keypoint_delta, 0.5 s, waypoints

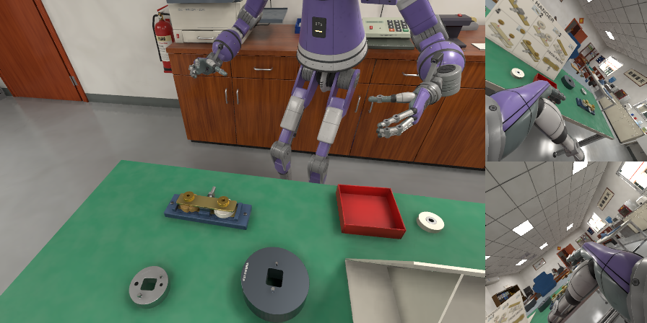R -136 369 964, 49 4 -87, -80 -37 -47, 96, tips 15 -12 123, 21 106 124, 4 106 125, -13 107 122. L 350 374 627, -96 23 15, 12 -17 98, 96, tips 15 12 123, 21 -106 124, 4 -106 125, -13 -107 122. Base. Camera 534, -3 65 76, 100 5 0

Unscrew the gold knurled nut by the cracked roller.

B521496525
